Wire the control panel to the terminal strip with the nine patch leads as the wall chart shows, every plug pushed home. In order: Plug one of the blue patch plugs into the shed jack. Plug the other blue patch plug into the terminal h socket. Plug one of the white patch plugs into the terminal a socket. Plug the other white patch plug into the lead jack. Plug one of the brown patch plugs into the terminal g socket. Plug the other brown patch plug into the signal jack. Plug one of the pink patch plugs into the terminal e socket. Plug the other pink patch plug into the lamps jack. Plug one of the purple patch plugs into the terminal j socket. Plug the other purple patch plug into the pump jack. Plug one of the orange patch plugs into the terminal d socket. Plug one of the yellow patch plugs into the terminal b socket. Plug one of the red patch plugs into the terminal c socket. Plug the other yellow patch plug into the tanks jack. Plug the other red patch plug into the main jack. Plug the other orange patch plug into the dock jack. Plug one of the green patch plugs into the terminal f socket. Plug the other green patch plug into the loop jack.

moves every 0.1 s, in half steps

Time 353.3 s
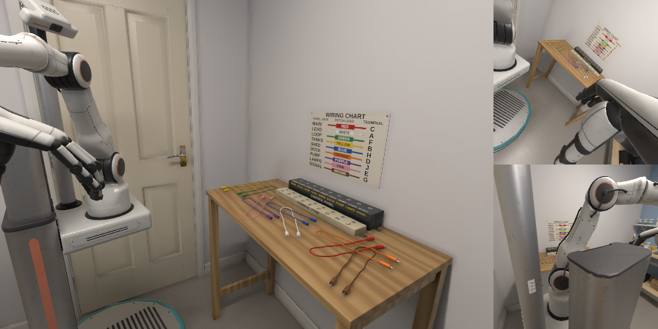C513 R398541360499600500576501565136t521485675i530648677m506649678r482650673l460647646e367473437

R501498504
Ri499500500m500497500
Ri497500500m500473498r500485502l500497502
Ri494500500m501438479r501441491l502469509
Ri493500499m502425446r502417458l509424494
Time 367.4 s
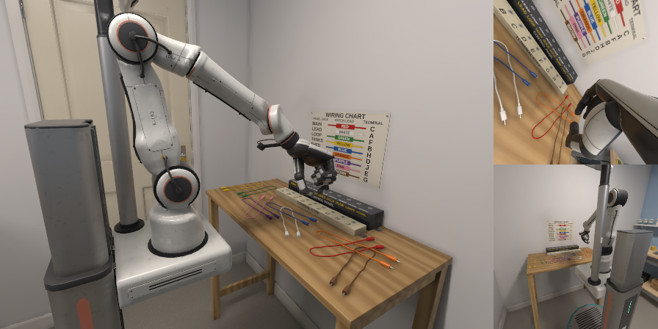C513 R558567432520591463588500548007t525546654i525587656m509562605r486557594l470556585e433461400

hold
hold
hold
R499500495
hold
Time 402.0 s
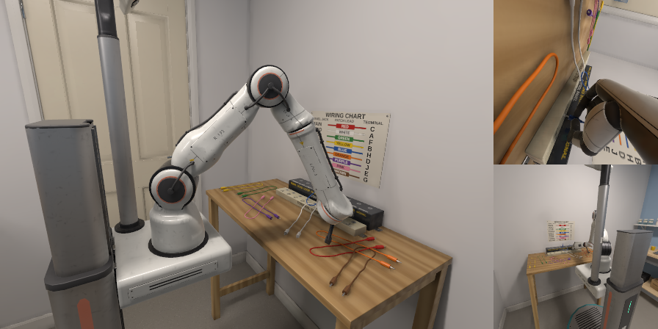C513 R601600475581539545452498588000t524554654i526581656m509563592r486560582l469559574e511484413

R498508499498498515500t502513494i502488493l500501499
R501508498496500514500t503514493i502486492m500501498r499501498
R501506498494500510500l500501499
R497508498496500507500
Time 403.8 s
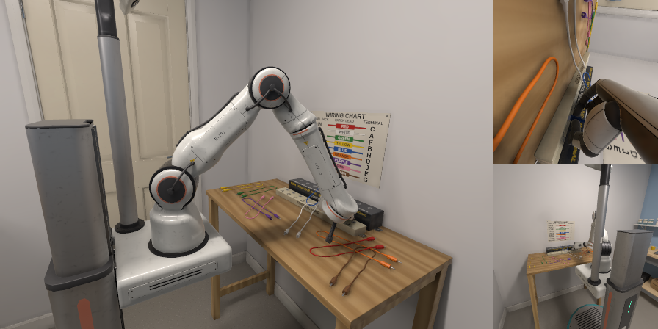C513 R601604475576548544452496588002t523551654i527585657m509564589r485561580l469560572e512485413

Rt500497500i499501500m500499505r500498503l500499502
Rt501498501m500498510r500499505l501497507
Ri498500500m500497511r501496507l501498504
R495498497i499500500m500500509r500498508l501498506
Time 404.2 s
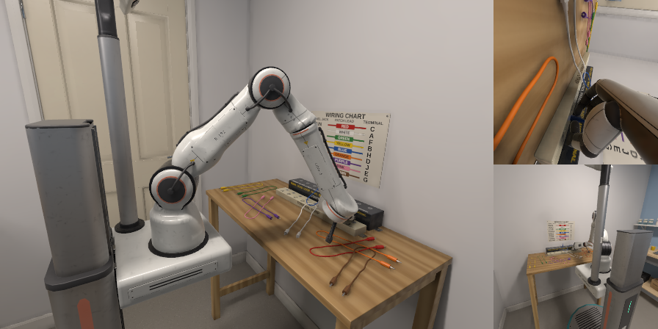C513 R601604475576548544452496588003t523549655i526585657m509561600r486557586l469557578e512485413

R491496495m500501506r500499507l501499506
R486492492m500500503
R478488489t501497500i500502500m499500502r500500503
R472482485l501499502
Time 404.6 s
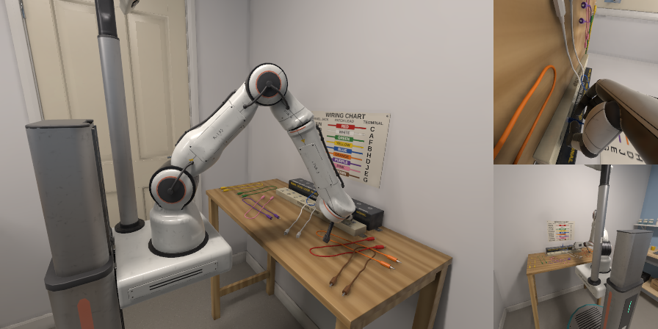C513 R597602473576548544452496588005t524547655i526586657m509562604r486557593l469556584e510483412

R464474483501498503500m500500501
R451470485504492516500i499500500m500500501
R438472486505484531500
R436480490501476540500
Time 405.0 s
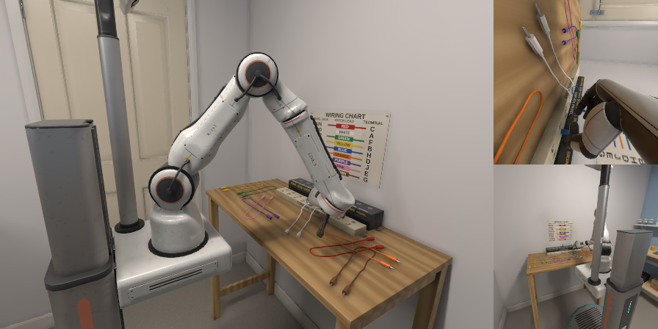C513 R585597470565557550447486584007t525546655i525587657m509562605r486557594l470555585e504478409

R443486494497472545500
R447492499488470547500
R452494499480468544500
R453496500473468542500
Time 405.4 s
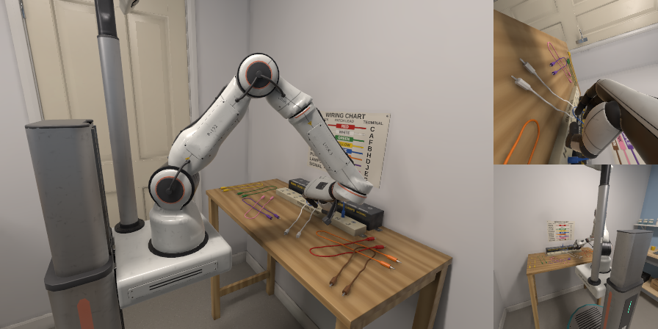C513 R573596469530579554436475573007t525546655i525587657m509562605r486557594l470555585e504478409

R457496502465468539500
R460496501459470534500
R460498501452472529500
R458498503451474524500
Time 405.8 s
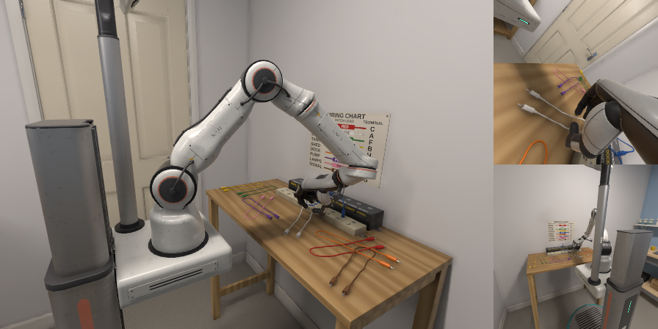C513 R562597468501596528427481565007t525546655i525587657m509562605r486557594l470555585e507481416

R460498504448476520500
R458500503446478516500
R457502502444480511500
R455502501445480506500
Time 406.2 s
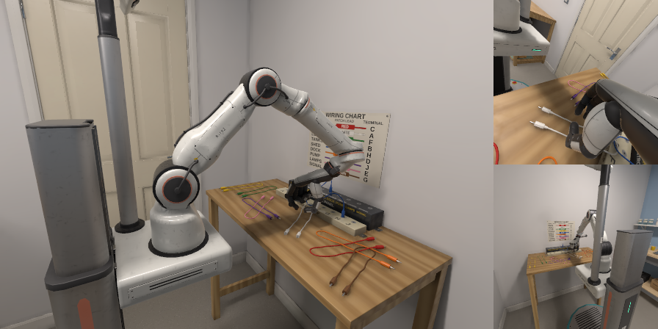C513 R553597466489599488418498557007t525546655i525587657m509562605r486557594l470555585e507484427

R453508500443480505500
R455522494443484505500
R461536491449486504500
R472544485468492502500
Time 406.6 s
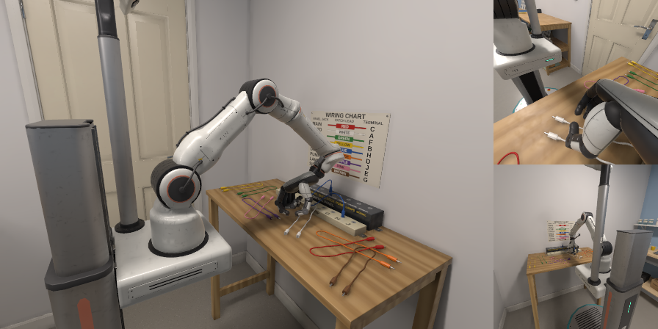C513 R545602463489586450412515545007t525546655i525587657m509562605r486557594l470555585e507489440

R483542485488496500500
R493524489
R498506496
hold
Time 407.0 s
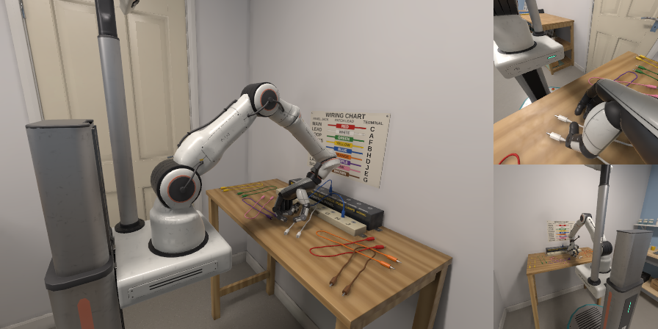C513 R544607461490584448412516544007t525546655i525587657m509562605r486557594l470555585e509491442

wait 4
R499500497
hold
hold
Ri501500500
R498500496500502500500
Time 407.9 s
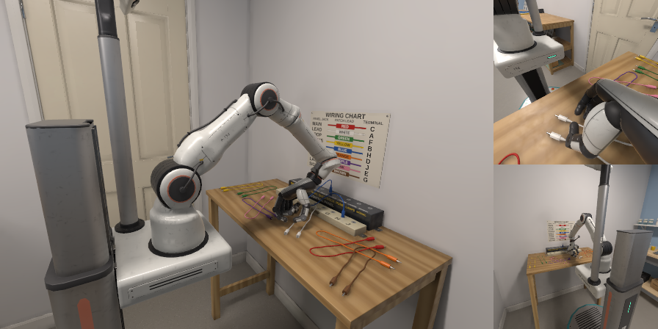C513 R544607461490585448412516544007t525546655i526587657m509562605r486557594l470555585e509491442

R490504482500510500500i500500499
R482510468501514503500i499500500
R479514464501510503500i499500500
R484516472500504500500
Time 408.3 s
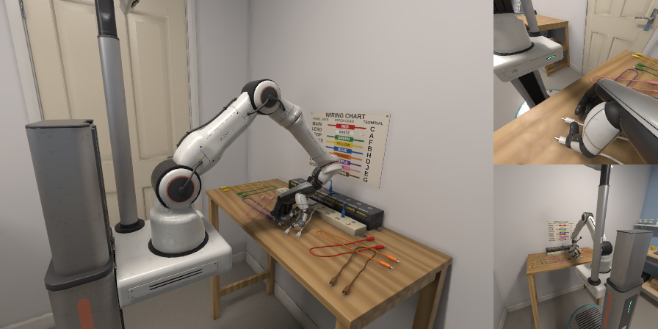C513 R540610455485585449415515550007t525546655i525588657m509562605r486557594l470555585e509490438

R488518481
R493520491
R498516496
R499510497
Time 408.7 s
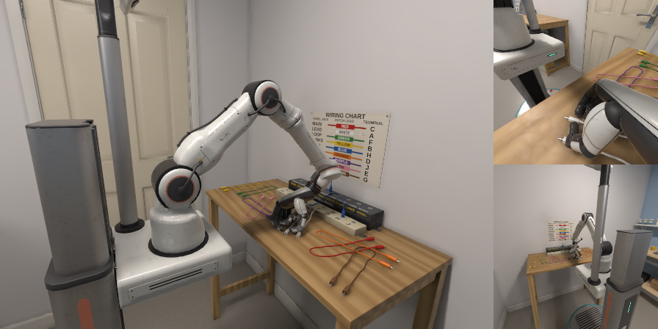C513 R539613454485584449415515550007t525546655i525587656m509562605r486557594l470555585e510490438

R499506497
Rt500503500i500498501
Rt500505500i500497502
Rt500505500
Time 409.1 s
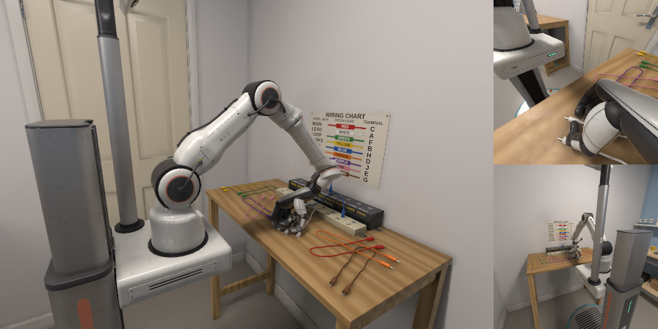C513 R539614454485585449415515550002t525549655i526584656m509562605r486557594l470555585e510490438

Rt500504500i500497501
Rt500503500i500496501
Rt500503500
R499504497t499498500i500496501
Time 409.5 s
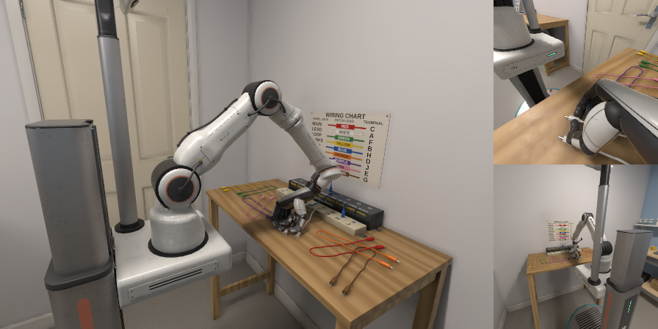C513 R539614454485585449415515550000t525552655i526580656m509562605r486557594l470555585e510490438

Rt500502498i500499499m500500499l500501499
Rt500503498i500499499m500500496r500501497l500501497
Rt500505498i500499500m500500496r500500496l501500496
Ri500498500m500500496r500500496l501501496
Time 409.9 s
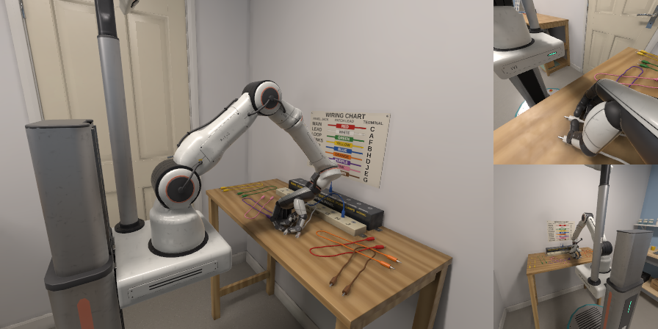C513 R539614454485585449415515550000t525552654i526580655m509562601r486557590l470556581e510490438

Rt500505498i500497499m500500496r500500496l501501497
Rt500505498m500500496r500501496l500501497
R499500497t500506498i500496499m500500496r500501496l500501497
R499482497i501495499m500500496r500501496l500501497
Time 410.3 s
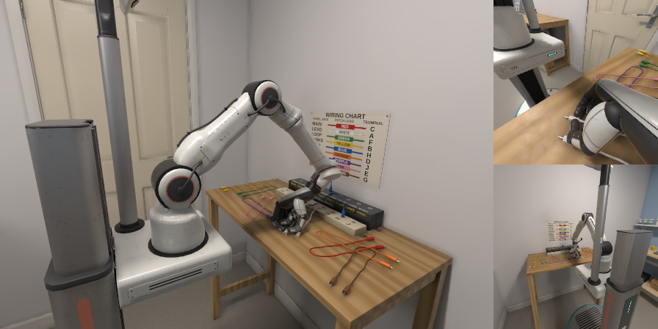C513 R539614454485585449415515550000t525553654i526580656m509562596r486558585l470557577e510490438

R501460498501500498500
R500434500506502494500m500501496r500501497l500501497
R499418502511506490500t500503499i500497499r500501497
R500410507517508487500i500497498m500501497r499502498
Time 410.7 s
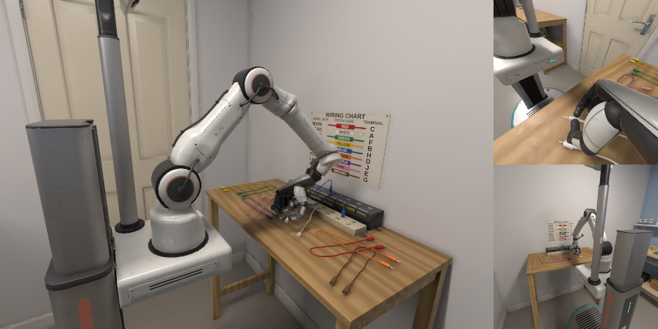C513 R539599455489588454417517553000t524553655i526580657m509563592r486559581l469559574e503482434

R502408513522510483500t501505498i501496498m500501498r499502498l500501499
R502408515523510481500i501495497m500501498
R502408515526510480500t501506497i501494497
R502408520528512480500t501507497r500501499l501500499
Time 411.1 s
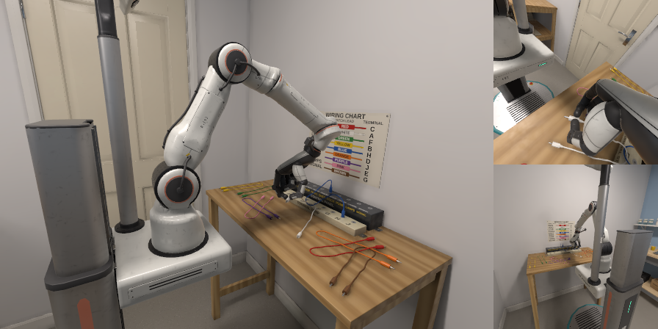C513 R540580459501596472424519562000t525553655i526580656m509564590r485561580l469560573e486469424

R504410521530512478500t501508496i501493496
R503410518530512478500
R502412515530512478500i502492496
R502412515531512476500
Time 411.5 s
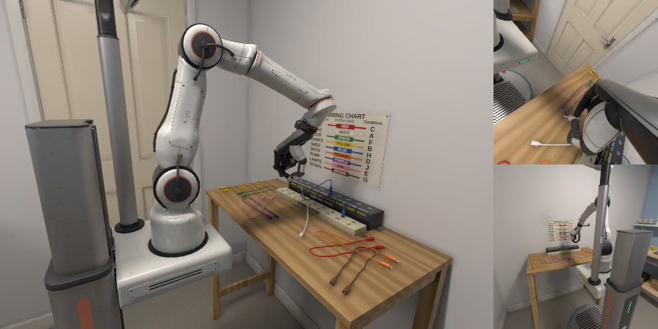C513 R542561465517598494434516573000t525553655i526580656m509564589r486561580l469560572e468462415

R502412515529510475500t501507497i501493496m500500499
R503412514529510475500t500504499i500496498r500500499
R504412512530512474500
R501412510528512473500m500500501r499500500
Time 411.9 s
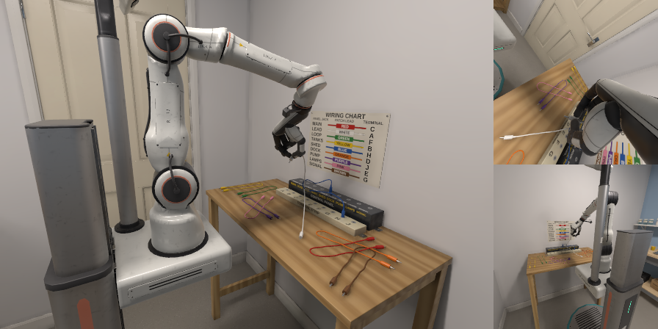C513 R544541469536592512443511581000t525553655i526580656m509564589r486561579l469559572e449459407

R501414510527510474500r500500501l500499501
R504412509524508475500t501505498i501495497l500500501
R502412508524508475500t501504498i501496498
R501414510523506474500t500505498i501495497r500500499l501500500
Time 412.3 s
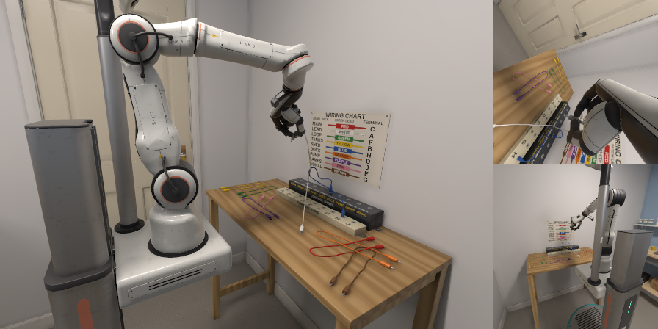C513 R545522472554580526450506586000t525553655i526580656m509564590r486561580l468559573e433461403

R504416509522506476500t500504499i501496498
R505414510521506477500t500503499
R504414512519504476500m500500501r499500500
R505414515516502477500t500504498
